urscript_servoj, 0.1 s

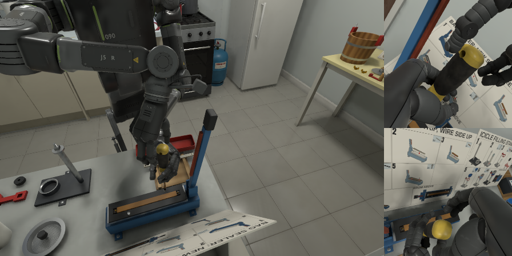R joints 92 13 -100 78 67 -98 124, 540 -76 270, -4 9 -99, 52 -85 -10, 57, tips 14 11 124, 24 83 125, 7 83 125, -10 40 66, -21 39 59. L joints 22 -2 -49 77 122 38 -21, 558 -102 189, 65 -74 -17, -75 -66 0, 8, tips 15 -35 125, 23 -59 126, 6 -58 125, -10 -40 66, -21 -39 59. Torso joints 392. Base. Camera 877 -176 659, -63 38 -68, 52 85 -1
servoj([1.6010, 0.2219, -1.7369, 1.3640, 1.1722, -1.7154, 2.1596]) # right
rq_move(103) # right
set_thumb([0.014, 0.011, 0.124]) # right
set_index([0.024, 0.083, 0.125]) # right
set_middle([0.007, 0.083, 0.125]) # right
set_ring([-0.010, 0.040, 0.066]) # right
set_little([-0.021, 0.039, 0.059]) # right
servoj([0.3781, -0.0329, -0.8509, 1.3428, 2.1281, 0.6571, -0.3712]) # left
rq_move(233) # left
set_thumb([0.015, -0.035, 0.125]) # left
set_index([0.023, -0.059, 0.126]) # left
set_middle([0.006, -0.058, 0.125]) # left
set_ring([-0.010, -0.040, 0.066]) # left
set_little([-0.021, -0.039, 0.059]) # left
set_torso([0.392])
set_base([0.000, 0.000, 0.0000])

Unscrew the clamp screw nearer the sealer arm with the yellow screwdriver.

servoj([1.5542, 0.1084, -1.6720, 1.1276, 1.2750, -1.8985, 2.5425]) # right
servoj([0.3785, -0.0324, -0.8509, 1.3444, 2.1295, 0.6575, -0.3726]) # left
set_thumb([0.015, -0.035, 0.124]) # left
set_index([0.023, -0.058, 0.126]) # left
set_little([-0.021, -0.039, 0.060]) # left
set_base([0.000, 0.000, 0.0001])
